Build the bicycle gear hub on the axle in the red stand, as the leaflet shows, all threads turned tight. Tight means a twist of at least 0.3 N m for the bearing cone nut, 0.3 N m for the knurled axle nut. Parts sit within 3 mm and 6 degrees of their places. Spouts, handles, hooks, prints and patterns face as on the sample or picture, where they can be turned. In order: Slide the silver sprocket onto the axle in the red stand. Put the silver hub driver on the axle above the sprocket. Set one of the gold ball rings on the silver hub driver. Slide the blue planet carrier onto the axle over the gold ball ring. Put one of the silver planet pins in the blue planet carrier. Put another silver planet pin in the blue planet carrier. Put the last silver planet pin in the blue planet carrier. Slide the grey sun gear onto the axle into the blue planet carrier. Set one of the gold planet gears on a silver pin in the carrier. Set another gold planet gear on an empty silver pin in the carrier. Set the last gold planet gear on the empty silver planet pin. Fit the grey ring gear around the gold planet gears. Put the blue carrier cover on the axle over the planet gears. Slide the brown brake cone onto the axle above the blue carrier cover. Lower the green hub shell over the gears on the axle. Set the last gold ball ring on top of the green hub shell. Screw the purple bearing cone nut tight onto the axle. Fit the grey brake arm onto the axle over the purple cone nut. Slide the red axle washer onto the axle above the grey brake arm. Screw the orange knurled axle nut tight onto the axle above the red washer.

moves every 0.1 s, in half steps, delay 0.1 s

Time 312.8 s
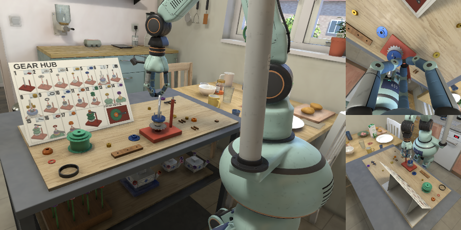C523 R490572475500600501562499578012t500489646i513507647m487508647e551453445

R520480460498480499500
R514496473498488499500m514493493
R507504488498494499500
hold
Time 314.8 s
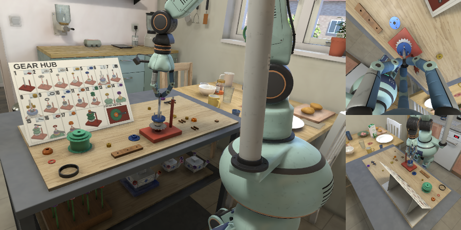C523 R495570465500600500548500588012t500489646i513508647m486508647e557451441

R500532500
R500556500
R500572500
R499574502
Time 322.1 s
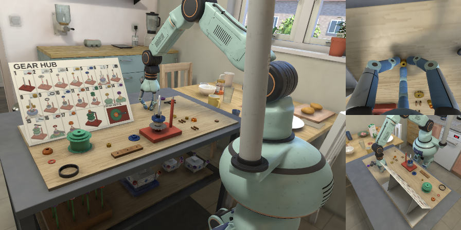C523 R481612535500600500600500509017t500484646i514508647m485509647e525492486

Rt500505500i495497500m504498500
Rt500500499i499499499m505497500
Rt500503498i495497497m504497497
Rt500506497i491495495m508495495
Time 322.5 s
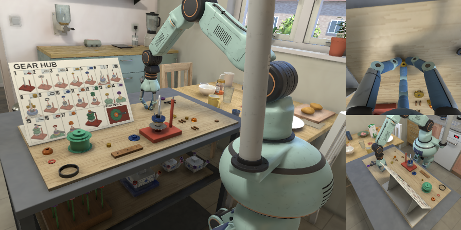C523 R481612535500600500600500509011t500487647i512507648m488507648e525492486

Rt500510496i487493493m510494493
hold
Ri489494494m510494494
hold
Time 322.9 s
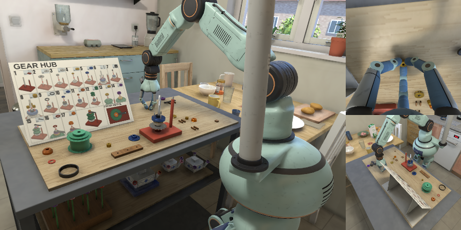C523 R481612535500600500600500509009t500488646i510506647m488507646e525492486

hold
R500488500
R501474496
R507460475
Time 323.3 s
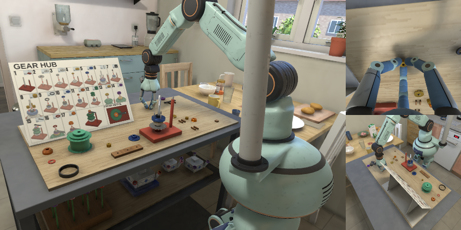C523 R481611535500600500600500509009t500488646i510506647m488507646e525492485

R512450450500502500500
R518442430
R523442418
R524444414498502499500
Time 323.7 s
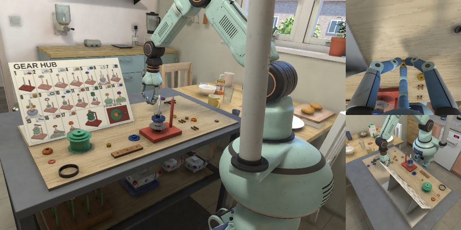C523 R485599523500600501600500509009t500488646i510506647m488507646e529480478

R524444414
R524444414
R523444411
R521444414498502499500
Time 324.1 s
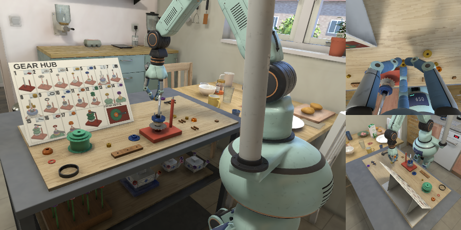C523 R490587504500600501600500507009t500488646i510506647m488507646e537466464

R521442411
R521444411497502500500
R519448413
R516454417498502499500
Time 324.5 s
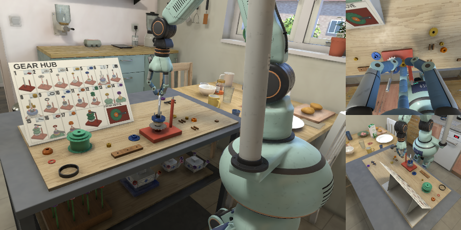C523 R495575485499600501600501506009t500488646i510506647m488507646e549455450

R512460425
R509470445
R505482465i491493494m510492494
R501494486
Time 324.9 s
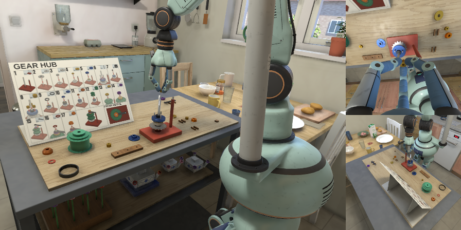C523 R497567471500600501600500506009t500488646i510506647m488507646e559450441

hold
hold
R500500500
R500502500
R500508500
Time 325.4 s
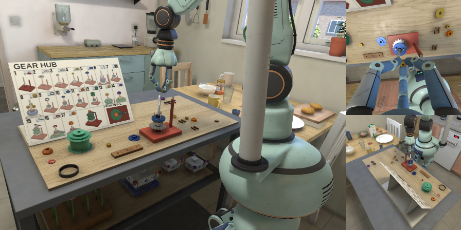C523 R497567470500600500600500506009t500487647i510506646m488506646e560450440

R500520500499500502500
R500538500
R500554500
R500564500
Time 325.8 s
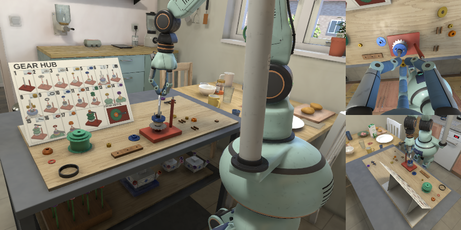C523 R497571470499600500600501505009t500487647i510505646m488506646e557451442

R500560500
R500544500t500509495i491495495m510494494
R500528500
R500512500
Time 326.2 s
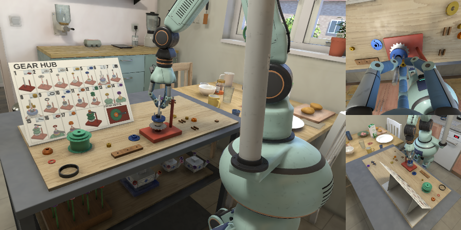C523 R497583470500600499600500506009t500487647i510506646m488506646e549454446

hold
hold
hold
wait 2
R500502500501500498500
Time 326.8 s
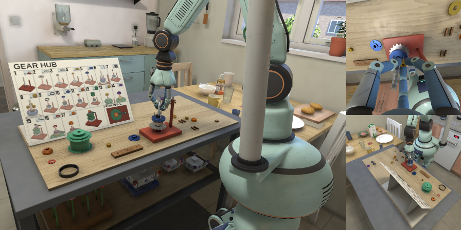C523 R497585470500600500600501506009t500488646i510506646m488507646e548455447

R500506500
R500508500
R500510500
R501512498
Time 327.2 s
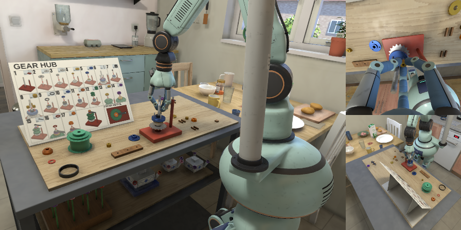C523 R497586470500600500600500506009t500488646i510506646m488507646e547455447

R501514498
R500510500
hold
hold
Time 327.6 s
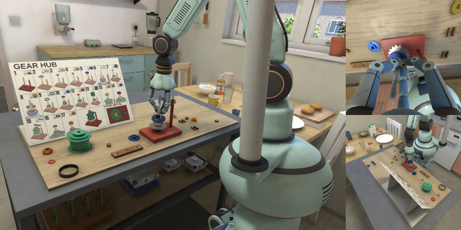C523 R497589470500600500600500506009t500488646i510506646m488507646e545456448

R500504500
R500508500
R500510500
R500508500
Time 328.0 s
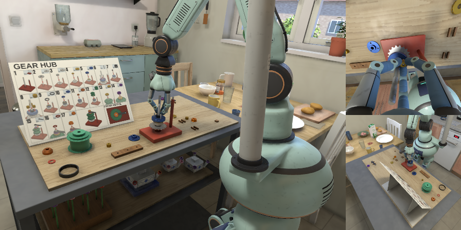C523 R497590470500600500600500506009t500488646i510506646m488507646e545456448

R500504500
R500502500
hold
hold
Rt500507497i493496497m507494496
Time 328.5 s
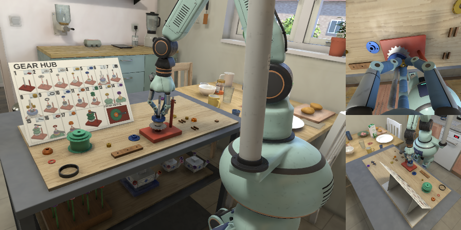C523 R497591470500600500600500506009t500488646i510506646m488507646e544457449

Rt500502499i498499499m503498499
Rt500499500i501500500m499501500
Rt500497500i503501500m497502500
Rt500496500i504502500m496502500
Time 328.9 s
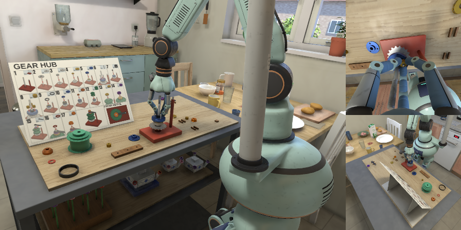C523 R497591470500600500600500506011t500487646i512507647m488507647e544457449

hold
Rt500497500i503502500m498501500
hold
hold
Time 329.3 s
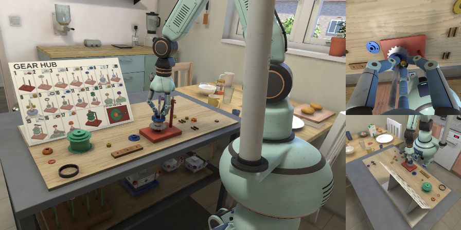C523 R497591470500600500600500506020t500482646i516509647m484509646e544457449

Rt500499500
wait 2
R500486500t500498500i501501500m498501500
R500470500
R501444498
R500420500
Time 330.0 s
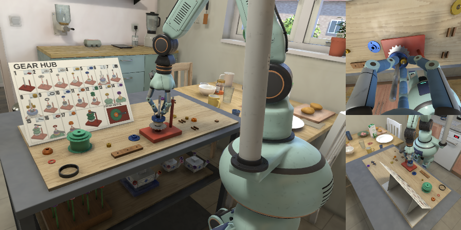C523 R497588470500600500600500506023t500480646i517510647m483510646e546456447

R500404500
R497402497500498500500
R483428486500494500500
R465462477498490499500
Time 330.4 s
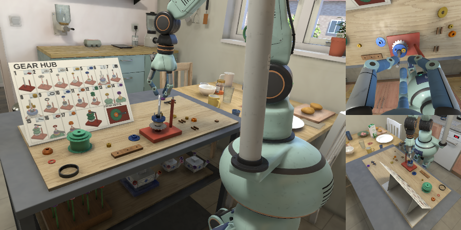C523 R497568470500600500600500506024t500480646i517510647m482510646e559450441

R444506465498488499500
R431542455500486500500
R428562449500486500500
R431568449500486500500
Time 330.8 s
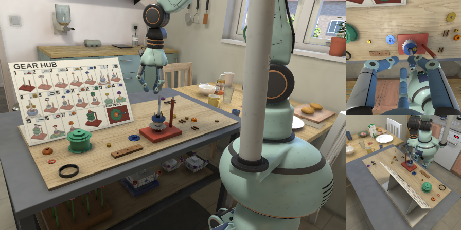C523 R486568462500600500599500515024t500480646i517510647m482510646e553452441

R432570450499484502500
R431574449499484502500
R431572449499484502500
R431568449499484502500
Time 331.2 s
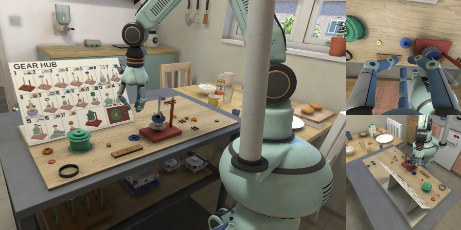C523 R471583451501600500597499526024t500480646i517510647m482510646e534460442

R434560451500486503500
R440552456500488503500
R453538469499490502500
R470524483499494502500
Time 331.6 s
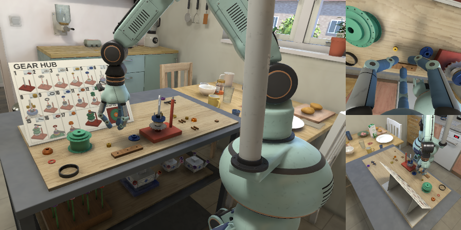C523 R457596441501600501593499536024t500480646i517510647m482510646e518470439

R485510493
hold
hold
hold
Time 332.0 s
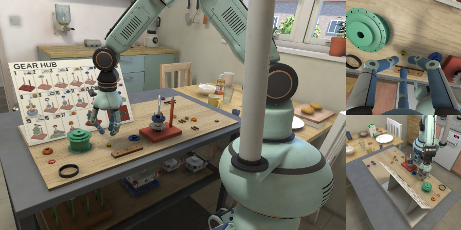C523 R453599438500600500592500539024t500480646i517510647m482510646e514474438

hold
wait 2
R500508500500490500500
R501518498500480500500
R501526498500474500500
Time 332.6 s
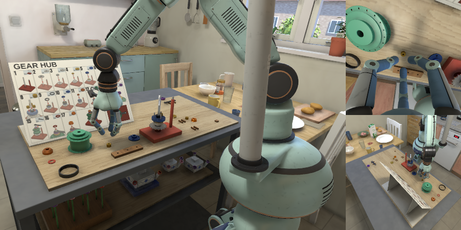C523 R453600438500600500590500543024t500480646i517510647m482510646e514474438

R500530500500470500500
R498532499500468500500
R498532499500470500500
R500530500500480500500
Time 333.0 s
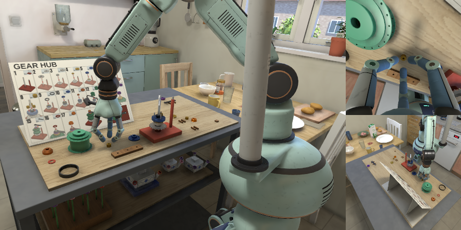C523 R453607438500600500578500563024t500480646i517510647m482510646e511477439

R500528500500490500500
R500524500
R500520500
R500510500
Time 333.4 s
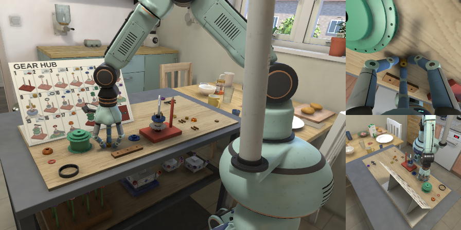C523 R453612438500600500573500568024t500480646i517510646m482510646e508481439

Ri501500500
hold
Ri502500501m501500501
hold
R500504500
R500500500t500504501i497498501m504498501
Rt500504500i496498500m504498500
R500500500t500505500i495497500m505497500
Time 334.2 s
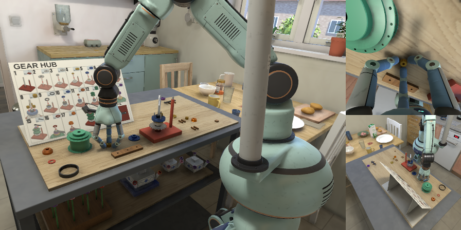C523 R453612438501600500573500568022t500481647i517510647m483510647e508481439

Rt500506499i494497499m506497499
Rt500505500m505497500
Rt500505500i495497500m505497500
Rt500500499i499499499m501499499
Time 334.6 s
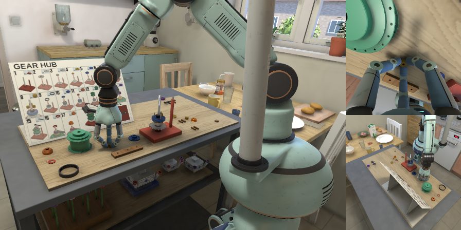C523 R453612438500600500573500568012t500487647i512507647m488507647e508481439

Rt500503498i494496497m506497497
Rt500507496i490494494m510495494
Rt500509495i489493493m511494493
Rt500509496m510494494
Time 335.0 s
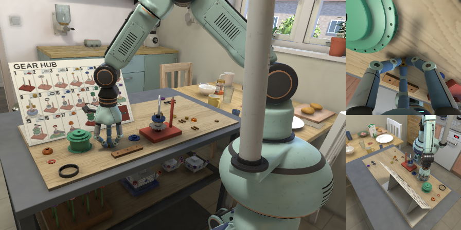C523 R453612438500600500573500568010t500487646i511507647m489506646e508481439

Rt500508496
hold
Rm510495495
hold
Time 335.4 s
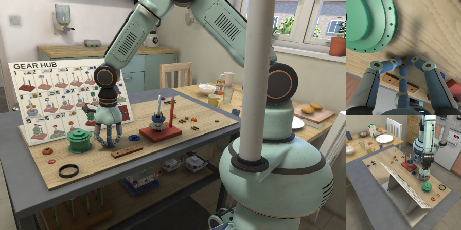C523 R453612438500600500573500568009t500487646i511507646m489506646e508481439

R500498500
R500488500
R503476503500502500500
R514460514500510500500
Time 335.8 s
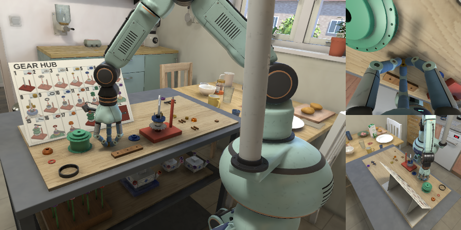C523 R453610438500600500573500568009t500487646i511507646m489506646e508480439

R529446528500520500500
R541438541500526500500
R551436552500530500500
R557436554501532498500
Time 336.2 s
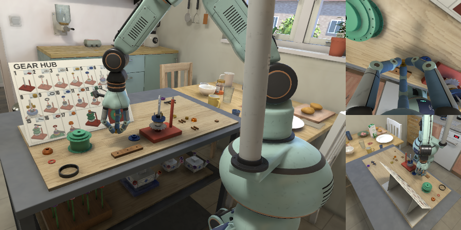C523 R460599445500600500583500556009t500487646i511507646m489506646e517472441

R559434551501532498500
R557434547500530500500
R560434544498530499500
R563432543500532497500i490492494
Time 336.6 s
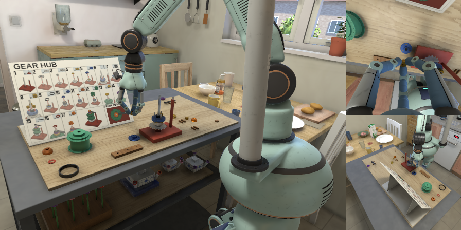C523 R473584456499600500594501534009t500487646i511507646m489506646e532461444

R564434539501530498500
R562440532501528498500
R557450525501526498500
R542466518500518497500
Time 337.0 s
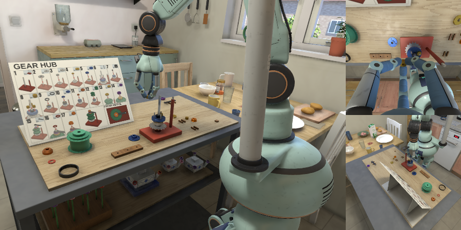C523 R486570464499600500599501513009t500487646i511506646m489506646e549453443

R525482510500510497500
R509492505
hold
R500500500
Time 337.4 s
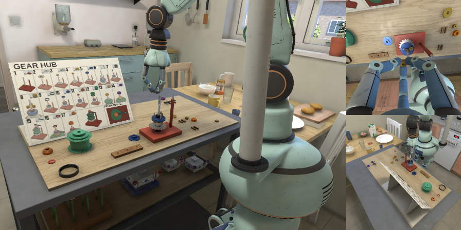C523 R491567466500600500600500506009t500487646i511506646m489506646e556451441

hold
R500502500
R500510500
R500520500
R500538500
R499554502
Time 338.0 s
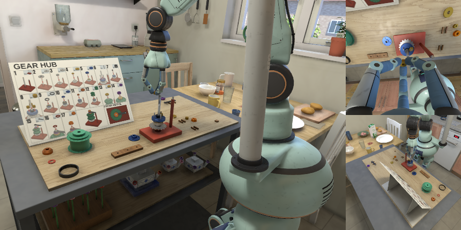C523 R491569466501600500600499506009t500487646i511506646m489506646e555452442

R499562502
R500562500
R501546498500500503500
R500528500
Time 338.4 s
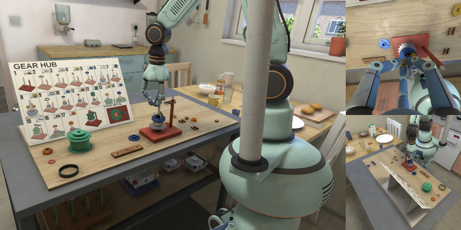C523 R491582466501600500600499506009t500487646i511506646m489506646e547455445

R500512500
hold
hold
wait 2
Ri489494494m509495495
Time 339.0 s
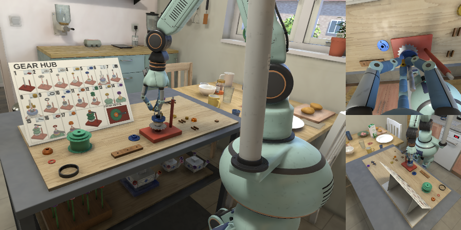C523 R491585466500600500600500506009t500487646i511506646m489506646e545456446

hold
hold
R502502501
R502506501498500499500
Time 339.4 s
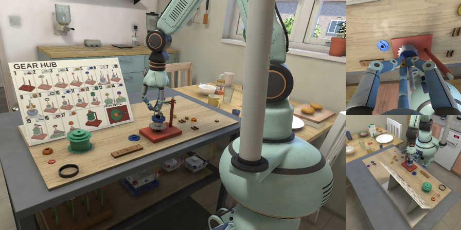C523 R491585466500600500600500506009t500487646i511506646m489506646e545456446

R500508500
R500508500
R500512500
R500514500
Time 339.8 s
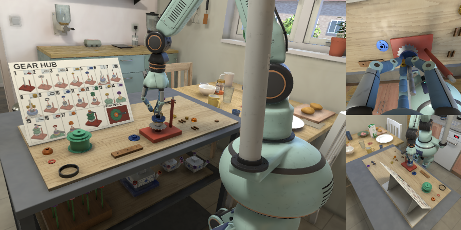C523 R491587466500600499600500506009t500487646i511506646m489506646e543456447

R500508500
hold
hold
R500504500
R500508500
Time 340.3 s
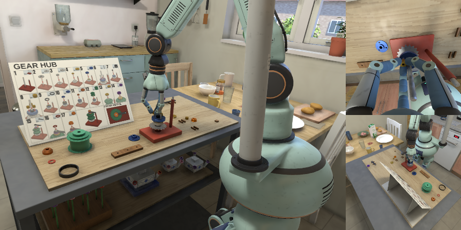C523 R491588466500600500600500506009t500487646i511506646m489506646e542457447

R500510500
R500510500t501509496i490493494
hold
hold
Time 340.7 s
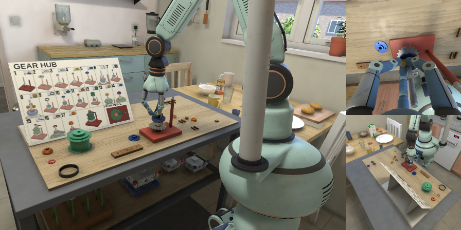C523 R491590466500600500600500506009t500487646i511506646m489506646e541458448

R500500500
hold
Rt500506497i493494496m506496497
Rt500502499i497498499m502499499
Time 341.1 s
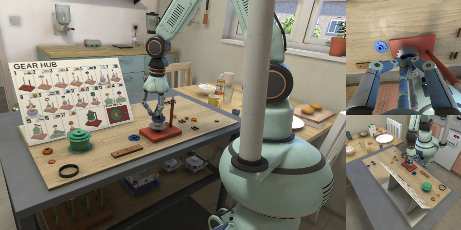C523 R491591466500600500600500506009t500487646i511506646m489506646e541458448

Rt500499500i501501500m499501500
Rt500497500i503502500m497502500
Rt500496500i504502500m497502500
Rm497502500
